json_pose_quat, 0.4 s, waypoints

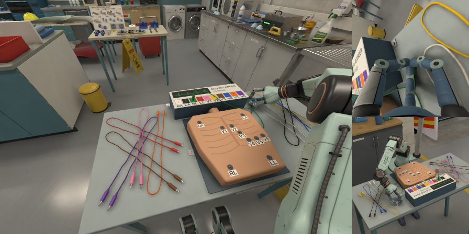R 559 -353 19, 63 33 -71, -63 -32 -71, 0, tips 0 -8 141, 6 2 139, -6 2 139. Base. Head -13 46. Camera 80 192 484, 68 -16 -72, -22 -97 0
{"arm": {"position": [0.559, -0.353, 0.019], "rotation": [0.329, -0.789, 0.481, -0.197], "gripper": 0.000, "thumb": [0.000, -0.008, 0.141], "index": [0.006, 0.002, 0.139], "middle": [-0.006, 0.002, 0.139]}, "base": [0.000, 0.000, 0.000], "head": [-0.225, 0.799]}

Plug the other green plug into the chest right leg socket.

{"arm": {"position": [0.555, -0.359, 0.017], "rotation": [0.329, -0.789, 0.481, -0.196], "gripper": 0.021, "thumb": [0.000, -0.018, 0.146], "index": [0.016, 0.009, 0.147], "middle": [-0.019, 0.012, 0.148]}, "head": [-0.223, 0.799]}
